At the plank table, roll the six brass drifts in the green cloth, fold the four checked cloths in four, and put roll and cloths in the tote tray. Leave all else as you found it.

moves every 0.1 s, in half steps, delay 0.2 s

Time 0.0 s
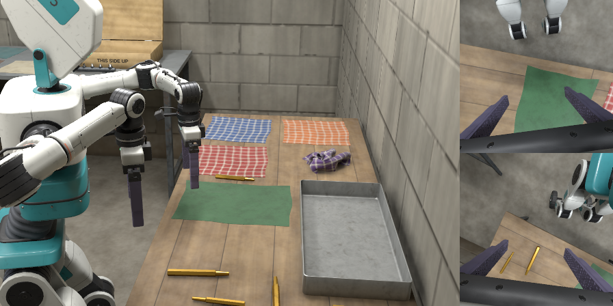C525 R446668532500600500476500597128e401618474 L471690621500600500476500597128e434629686

hold
B505500495
B517500483
B533499467
R504502500 B545498454
L504502498 B552498448
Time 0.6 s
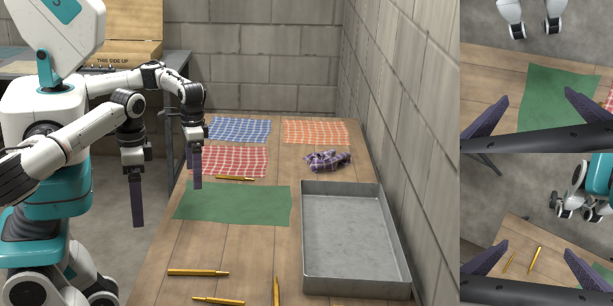C525 R448667530500600500479500598128e401618474 L476690618500600500479500598128e439629685

B552498448
B546498454
B534498465
B518499481
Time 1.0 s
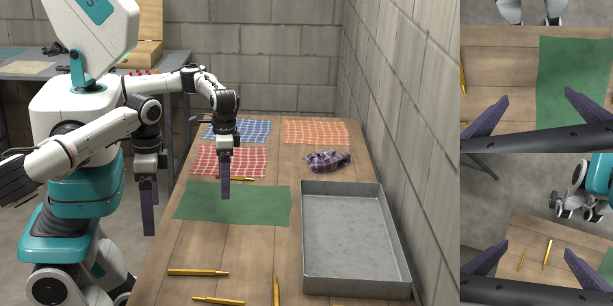C525 R458667521500600500495500600128e403618473 L500690604500600500495500600128e472629676

hold
R496498502 L496498504
hold
hold
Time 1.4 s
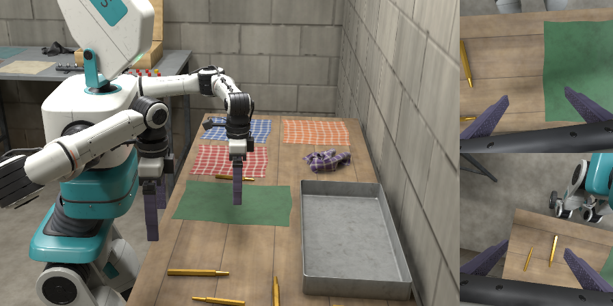C525 R460667518500600500500500600128e403618472 L506690598500600500500500600128e486629670

hold
hold
L500502516500502500460
L498504534500502500460
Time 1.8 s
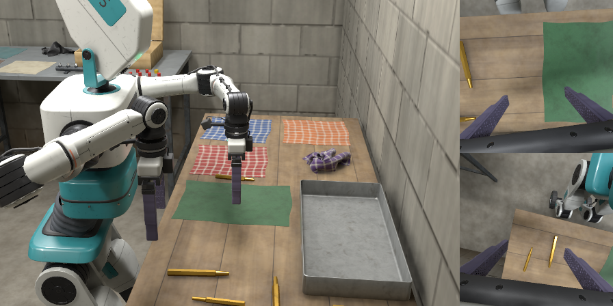C525 R460668518500600500500500600128e403618472 L506690598500600500500500600128e486629671

L498508555500504500460
L496510569500506500460
L495510581500506500460
L496510587500506500460
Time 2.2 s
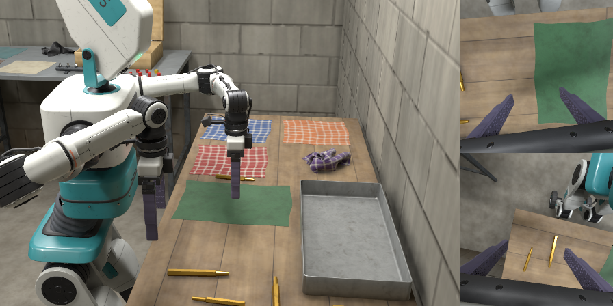C525 R460668518500600500500500600128e403618472 L506692607500600500502500600094e485630678

L496512591500506502460e473502582
L496512591502506502460e469500578
L496512587502506500500
L496512585502506500500
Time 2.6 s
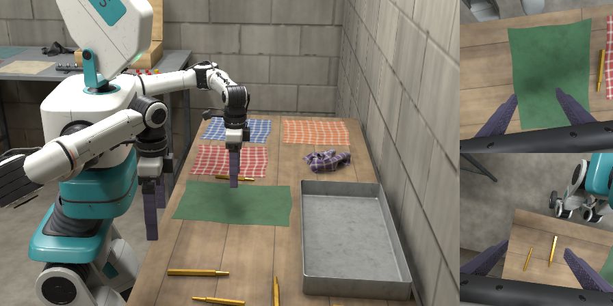C525 R460668518500600500500500600128e403618472 L505694627500600499507501600088e481632696

L496512587500506502500
L496512589500508502467
L496512591500508500500
L496512589502506500500
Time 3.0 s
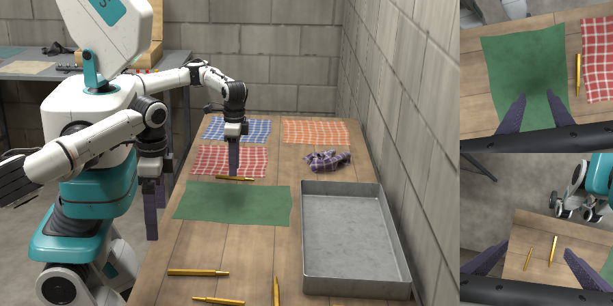C525 R460668518500600500500500600128e403618472 L504696644500600500511500599048e472634712

L496512587502506500500
L495510581502506500500e449502546
L496508569500504500500e454498536
L496508555500504502500
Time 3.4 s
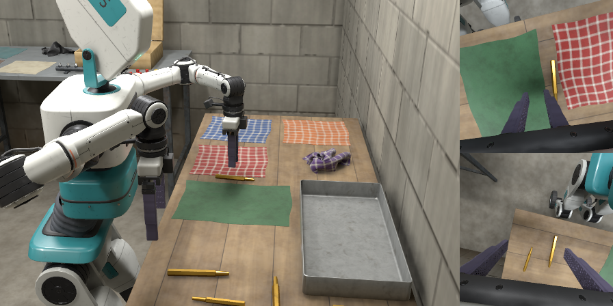C525 R460668518500600500500500600128e403618472 L503699666500600500517500598034e460637726

L499506540
L499502530502502500500
L500502516
hold
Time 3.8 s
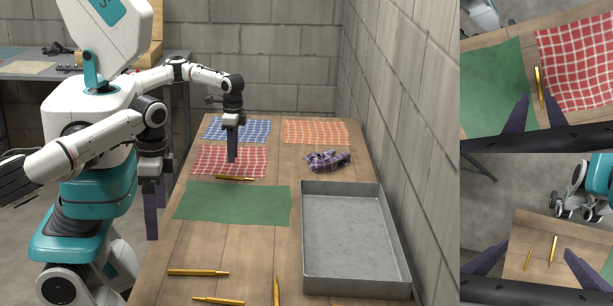C525 R460667518500600500500500600128e403618472 L503701677500600499520501598034e452637732

L500500500
hold
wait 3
R501502506502500500500
R504506516508502501500
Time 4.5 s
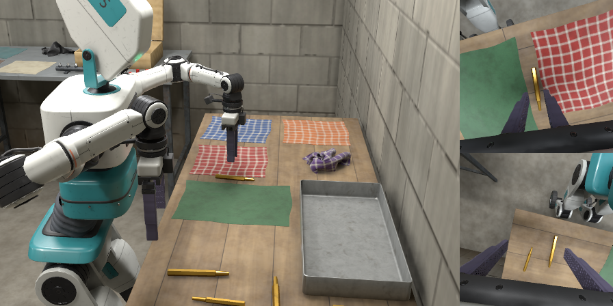C525 R460668518500600500500500600128e403618472 L503701678500600500520500598034e451637733

R505510526512504501500e506504499
R506512536516506502500e506504497
R508512547523508503500e510510497
R511514559529510503500e512516497
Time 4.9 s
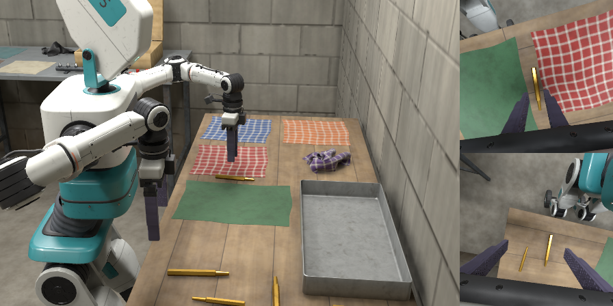C525 R461669522499600507502493600128e404619472 L503701678500600500520500598034e451637733

R514512569533514504500e514518496
R513508579537516508500e516518496
R514504585541520509500e516520498
R517496591544524511500e513528494
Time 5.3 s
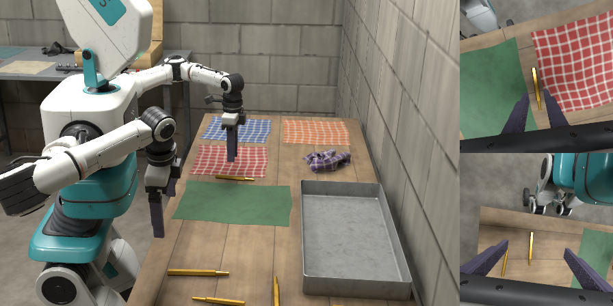C525 R463672536497596529512472595128e406621471 L503701678500600500520500598034e451637733

R521488594548528517500e515530494
R527480596553532522500e518532496
R535470595555536526500e516532496
R542464588556542530500e514538496
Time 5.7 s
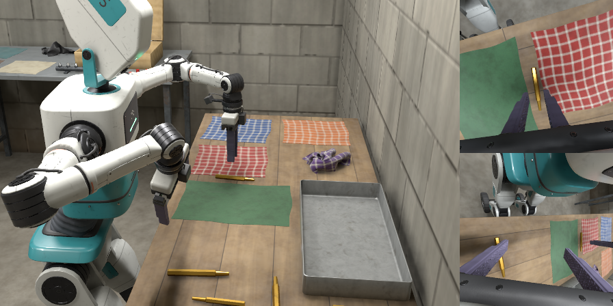C525 R467671556497580560533444576128e410627470 L503701678500600500520500598034e451637733

R553458578558546536500e512540499
R568454565561550543500
R582460547560554549500
R592468528559556556500
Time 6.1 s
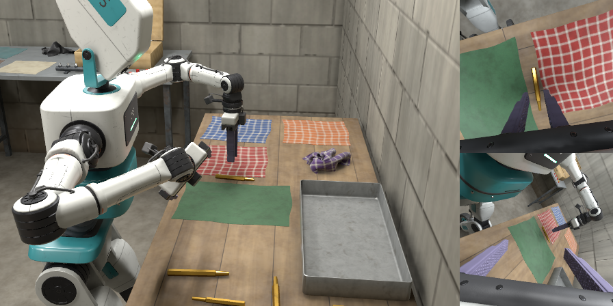C525 R477662574505546588568433531128e413635470 L503701678500600500520500598034e451637733

R601482506559560562500e502546504
R609502485560562568500e499554506
R611530467559564572500e499552508
R609558451555564576500
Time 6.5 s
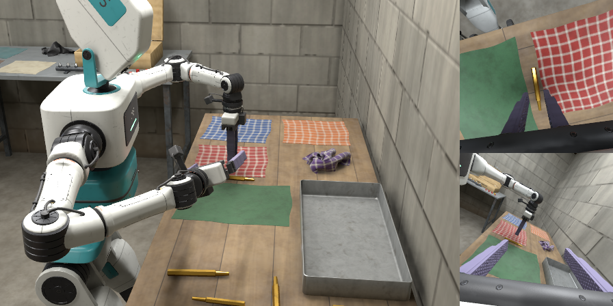C525 R498657578534512593591470471128e415645470 L503701678500600500520500598034e451637733

R598580438556564582500
R584586430560564586500
R568580430567564589500
R555560437572560586500e511522509
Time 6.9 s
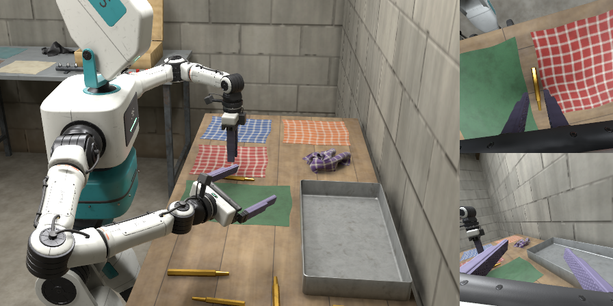C525 R518668569566506575570532436128e415656472 L503701678500600500520500598034e451637733

R541540451575554578500e519510506
R528528461573552570500e525502503
R514526468570550566500e525500503
R501528476568550563500e525500503
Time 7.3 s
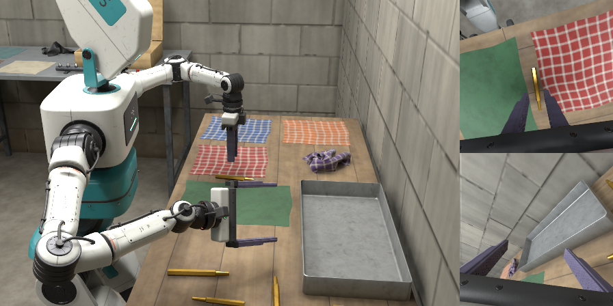C525 R531682555585522547501590456128e417661474 L503701678500600500520500598034e451636733

R488534483563550561500e527496503
R479538488557548560500e527496503
R467536492553548558500e525494503
R457536495547548557500e523494503
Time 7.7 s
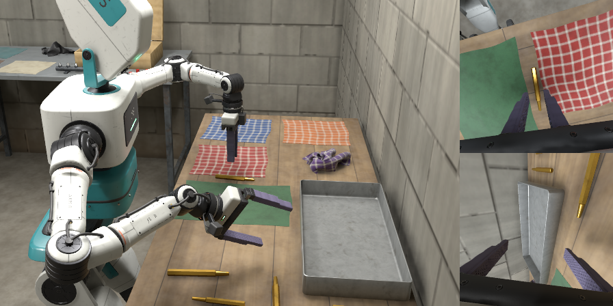C525 R531689549583547530446581522128e422661474 L503701678500600500520500598034e451637733

R449534496541548556500e523492503
R441532497534548552500e522488501
R437528497528546549500e523490503
R435524495522544548500e523492503
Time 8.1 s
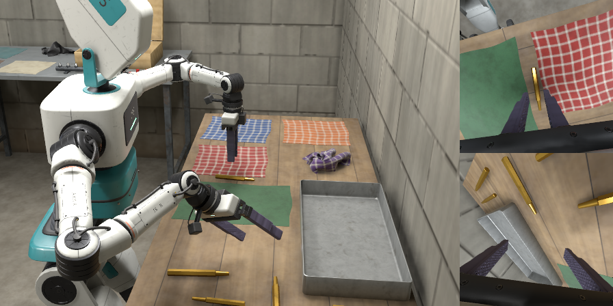C525 R520697548567570523436539567128e427659475 L503701678500600500520500598034e451636733

R433518494517542544500e521492504
R433514492513540541500e519490504
R434510489508538537500e517490504
R438504489504534534500e517490504
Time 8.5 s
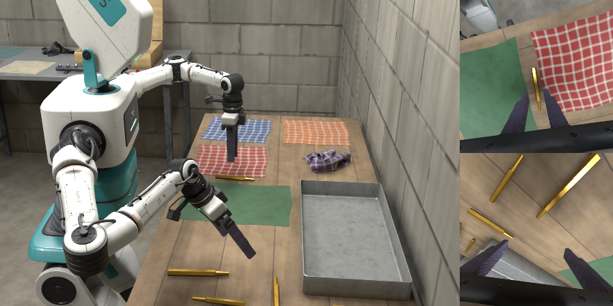C525 R507701548549586517452509587128e432657476 L503701678500600500520500598034e451637733

R442502487499532530500e516488502
R446500486497530527500
R450498486497526523500
R458496487496520519500
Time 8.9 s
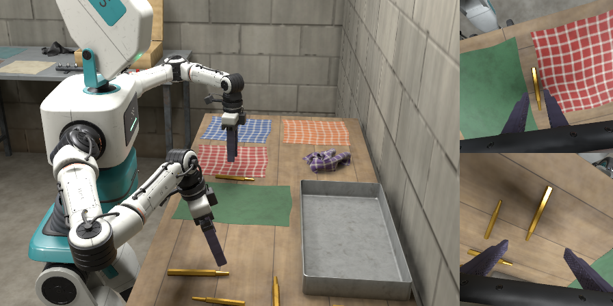C525 R492703545527596509480496598128e435654476 L503701678500600500520500598034e451637733

R464494488496518515500e508490501
R471494489495516513500e508488501
R477496491495512511500
R483498492497508508500
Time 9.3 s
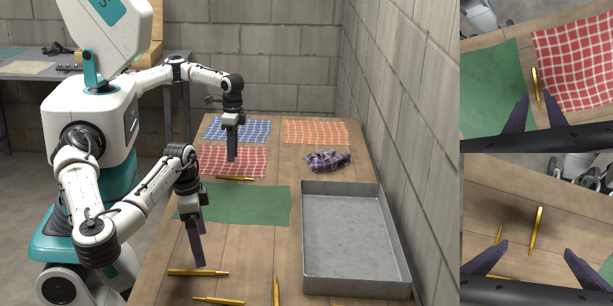C525 R483702542516599503497498600128e437653476 L503701678500600500520500598034e451637733

R489498495498504504500
hold
hold
R500506500500500500460
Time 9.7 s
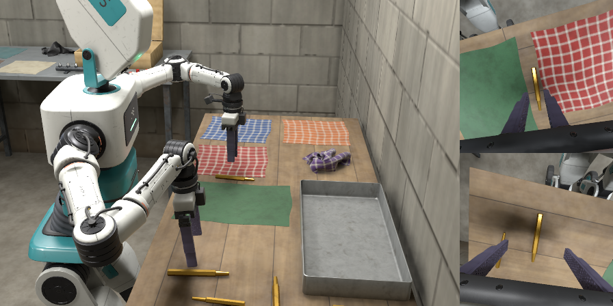C525 R480701541511599500502500600128e437652477 L503701678500600500520500598034e451637733

R498538500500500500460
R496568500500500500460
R496572498
R498558498500500500460
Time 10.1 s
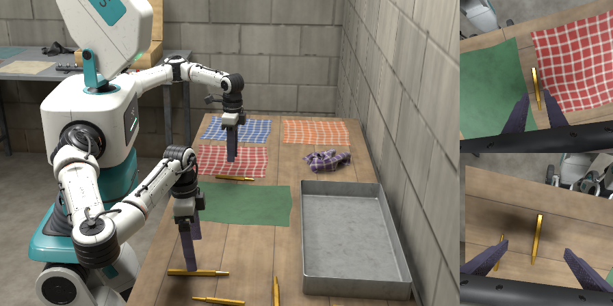C525 R479707541511599500502500600128e437653476 L503701678500600500520500598034e451637733

R500544500500500500460
R500532500500500500460
R498518500500500500477
hold
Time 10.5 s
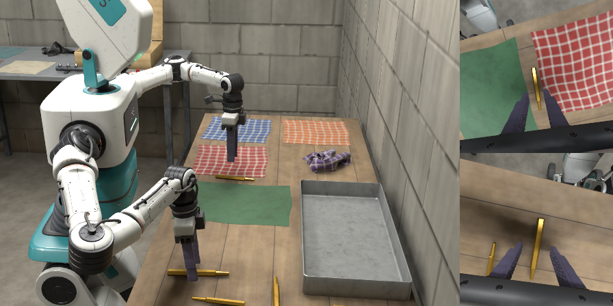C525 R479719541510599500502500600053e434657476 L503701678500600500520500598034e451637733

hold
hold
R500500500500500500460
hold
hold
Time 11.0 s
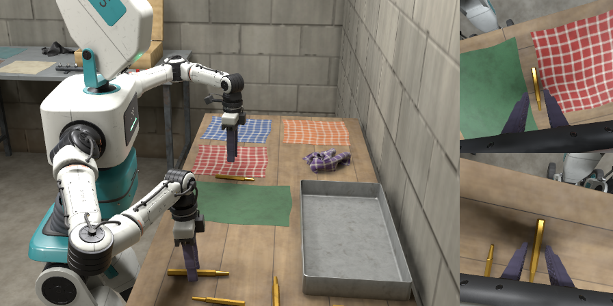C525 R479720541510599500502500600040e433657476 L503701678500600500520500598034e451637733

hold
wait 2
R502482502500496500500
R505464505500492500500
R508444513500488500500
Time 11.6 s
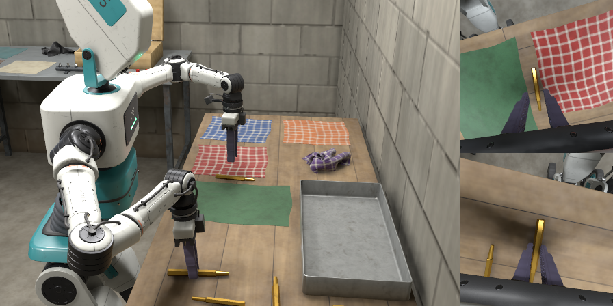C525 R479720541510599500502500600017e433657476 L503701678500600500520500598034e451637733

R511432523500484500500
R519444538500476498500
R524466554500470500500
R528486569500466500500e576516552
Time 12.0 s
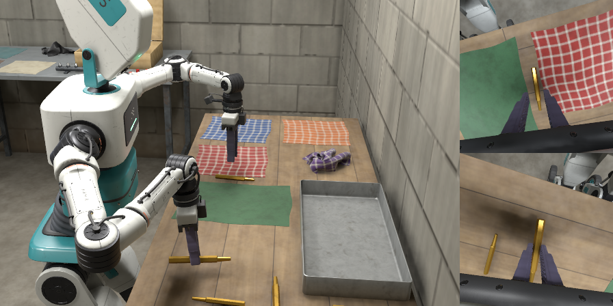C525 R480709543510599501493500600017e438656478 L503701678500600500520500598034e451637733

R533494579500466500500e579500553
R533498579500466498500e573490554
R533498579502466498500e565482555
R533498579502466500500e559488558
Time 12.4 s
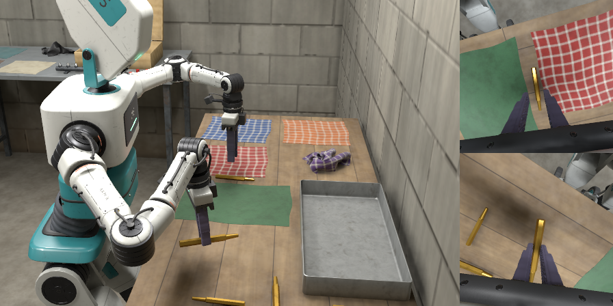C525 R487705558509600503469500595017e455659488 L503701678500600500520500598034e451637733

R533498579502466500500
R533500579502466498500
R533498577500466498500
R533498577500466500500
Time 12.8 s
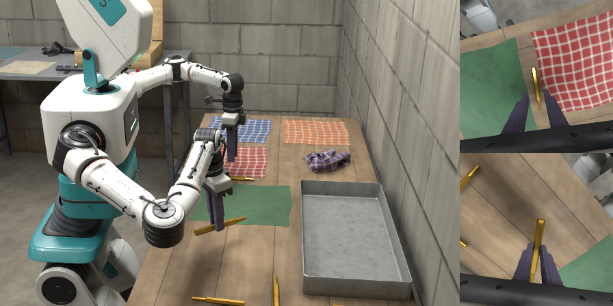C525 R494705575508600505445500583017e469657502 L503701678500600500520500598034e451637733

R533498579502466500500
R533498579502466498500
R533498577502466498500
R533498577502466498500
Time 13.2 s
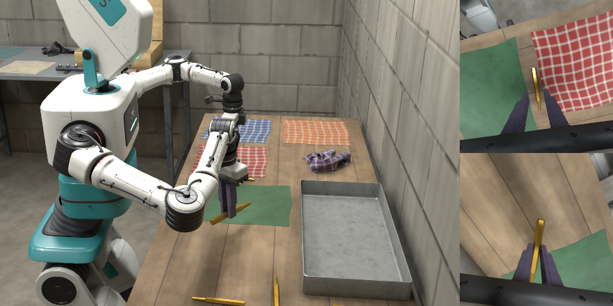C525 R501705590506600507427500568017e478657517 L503701678500600500520500598034e451637733

R533498579502466498500
R531498579502466498500
R531498577500466500500
R533498575500466500500
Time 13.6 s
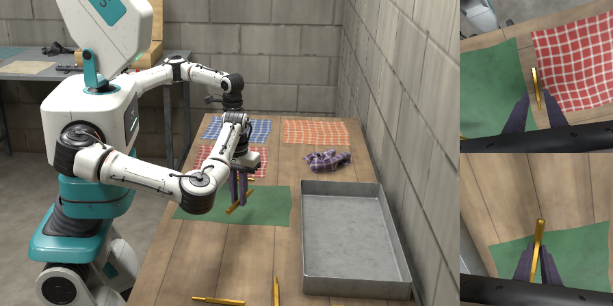C525 R509705610504599509410500544017e483654534 L503701678500600500520500598034e451637733

R531502573502468498500
R527516561502474498500
R522532548502480498500
R511544527502488500500
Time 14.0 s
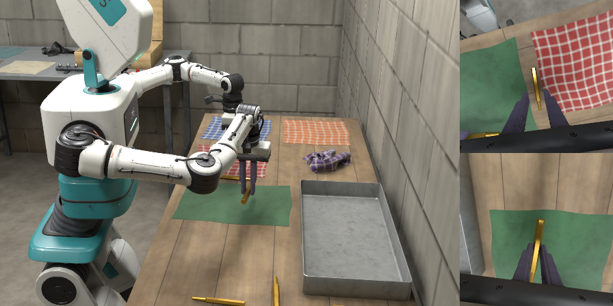C525 R516705626501600510402499519017e485651552 L503701678500600500520500598034e451637733

R505550509
R502546502 L500500500
R500536500
R500518500
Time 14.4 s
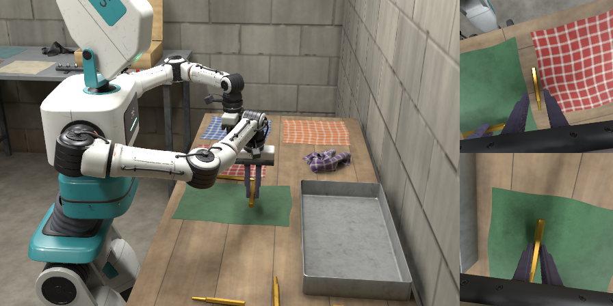C525 R519714633500599510400500509017e484654560 L503701678500600500520500598034e451637733

hold
hold
hold
hold
R498496500
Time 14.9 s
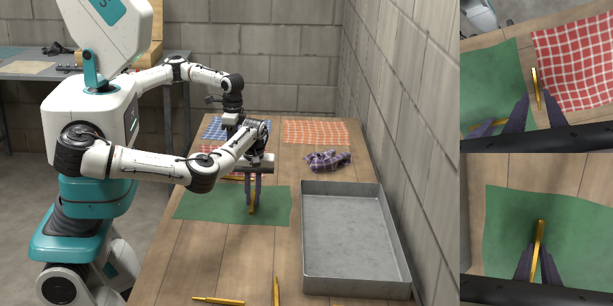C525 R519719633501599510400500509017e483656560 L503701679500600500520500598034e451637733

hold
hold
hold
R500500500500500500519
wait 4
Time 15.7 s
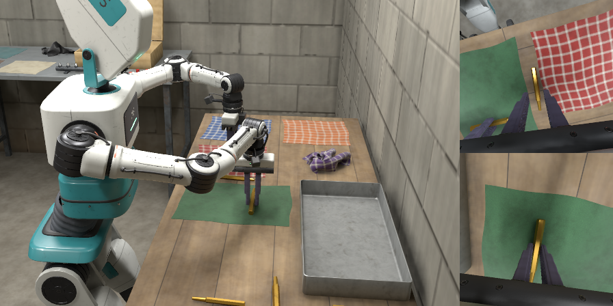C525 R519719633501599510400500509017e483656560 L503701679500600500520500598034e451637733

hold
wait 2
R500484496
R499466494
R501446490
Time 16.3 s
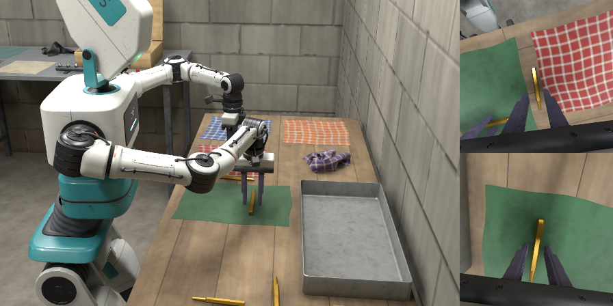C525 R519719633501599510400500509036e483656560 L503701679500600500520500598034e451637733

R500436480
R502444451
R507462425
R510482410500498500500
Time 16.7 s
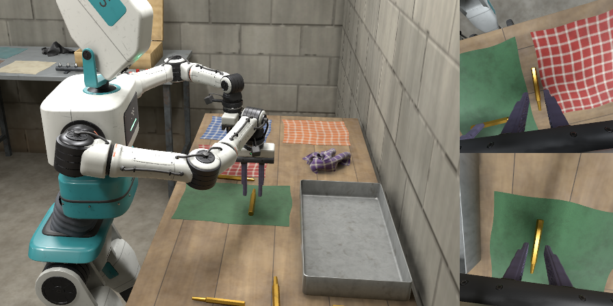C525 R519708631501599511400500509036e484652557 L503701679500600500520500598034e451637733

R510494408
R509500406
R509500406500498502500e486502417
R508500409e483498421
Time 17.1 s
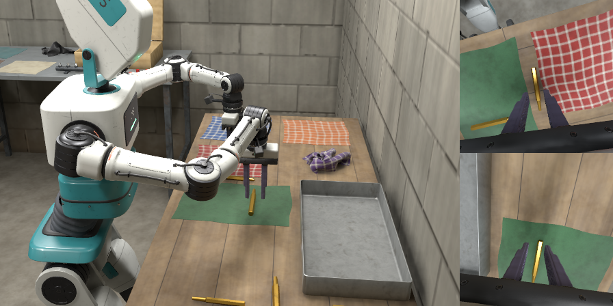C525 R521703612501599511400500508036e485652540 L503701678500600500520500598034e451637733

R510500410500500500500
R510500408500498500500
R509500406
R509498406
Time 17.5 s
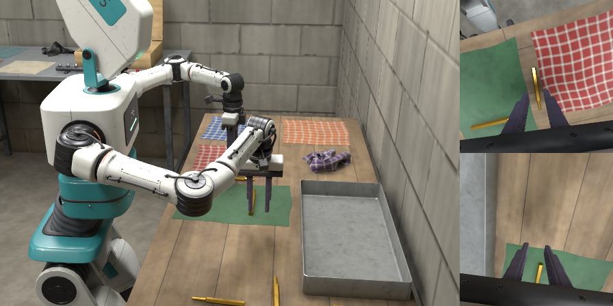C525 R523703592501599512400500508036e481652523 L503701678500600500520500598034e451636733

R509500406500500500500
R509500406
R509498406500498502500
R509498406
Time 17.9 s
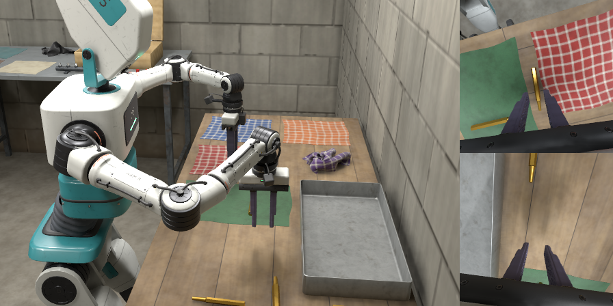C525 R525703571501599512400500507036e474653509 L503701679500600500520500598034e451637733

R509500406500498500500
R509500406e465490456
R509498406e467488462
R510498408500500500500e470490467
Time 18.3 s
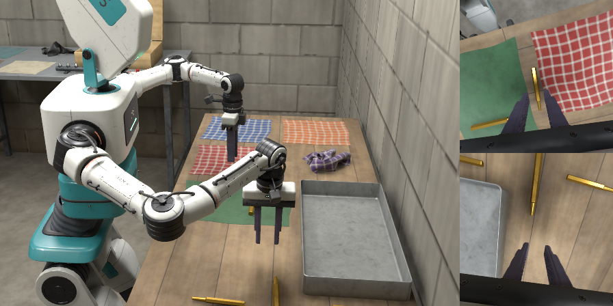C525 R526702550500599513400500505036e467652498 L503701679500600500520500598034e451637733

R510500410e473494473
R510502412500498500500e477494478
R509508418e480494482
R507520439
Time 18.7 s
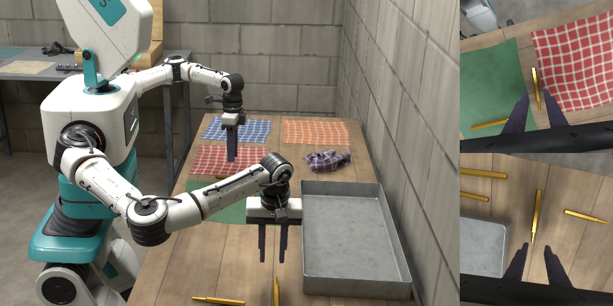C525 R528702529501599514400500505036e460650491 L503701679500600500520500598034e451637733

R504532463500500500500
R502536484
R502532496
R500518500
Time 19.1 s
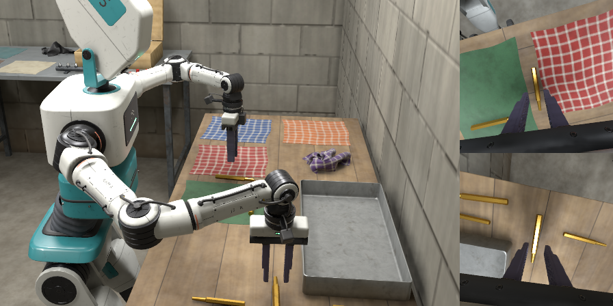C525 R530706516500599514400500504036e457650488 L503701678500600500520500598034e451637733

R500506500
hold
hold
R500522500
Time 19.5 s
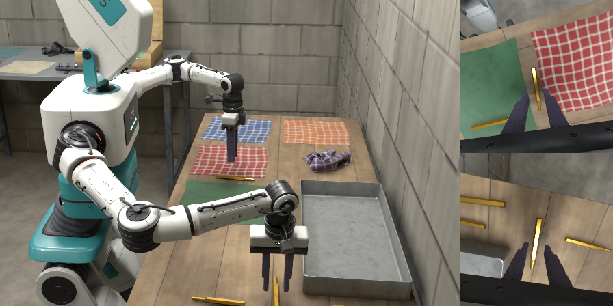C525 R530711515500599514400500504036e457652488 L503701679500600500520500598034e451637733

R502542500
R502544500
R502532500
R500518500
